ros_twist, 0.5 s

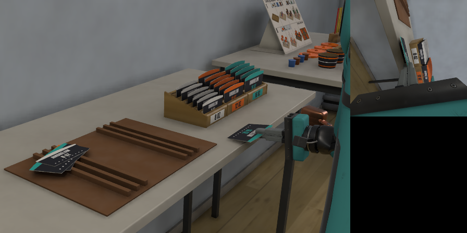R 351 -415 7, 99 -6 -14, 14 -1 99, 0. Camera 16 602 430, 48 -81 -34, -86 -51 2

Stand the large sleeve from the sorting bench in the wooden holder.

twist: {linear: {x: 0.048, y: -0.073, z: 0.113}, angular: {x: -0.60, y: 0.50, z: 0.17}}
gripper: {position: 0.000}
